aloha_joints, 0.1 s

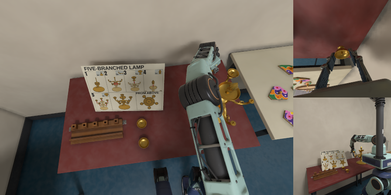R joints -11 81 -46 52 27 39 47, 756 -218 75, 26 -46 -85, 86 50 -1, 52. Torso joints 365. Base. Camera 214 183 814, 43 3 -90, -2 -100 -4
[-0.187, 1.418, -0.811, 0.912, 0.477, 0.675, 0.828, 0.38, 0.365, 0.000, 0.000, 0.000]

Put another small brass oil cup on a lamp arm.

[-0.205, 1.284, -0.807, 1.026, 0.453, 0.674, 0.747, 0.31, 0.365, 0.000, 0.000, 0.000]
